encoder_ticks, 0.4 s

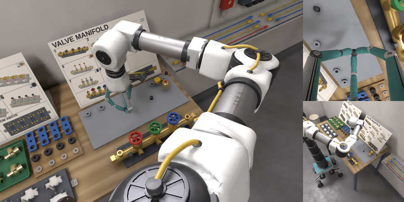R joints 60 57 -69 102 -107 88 93, 474 -251 103, 1 0 -100, -64 77 -1, 10, tips 0 -10 199, 11 7 199, -10 6 199. Torso joints 512. Base. Camera 9 -193 769, 55 -20 -81, -38 -92 -3
2734,2700,1260,3210,829,3052,3101,10,0,-10,199,11,7,199,-10,6,199,512,0,0,2048

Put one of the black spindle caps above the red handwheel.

2731,2813,1278,3438,878,3088,3219,0,0,0,196,-2,-1,194,3,-2,194,512,0,0,2048
